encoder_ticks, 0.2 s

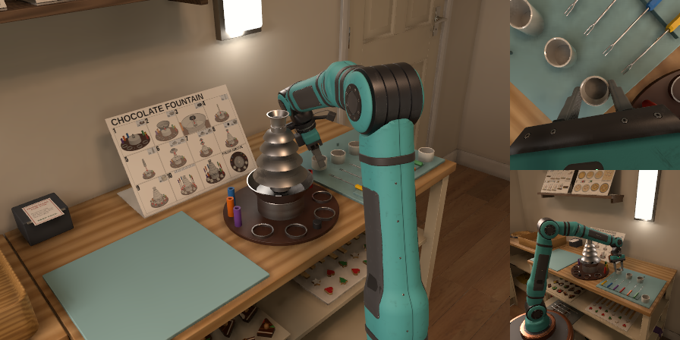R joints 39 10 103 -21 70 -76, 529 -475 51, -24 -24 -94, -71 70 0, 49. Camera -136 676 729, 56 -69 -47, -79 -61 -5
2491,2160,3223,1809,2849,1178,49

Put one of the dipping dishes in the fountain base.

2487,2135,3190,1809,2897,1147,39
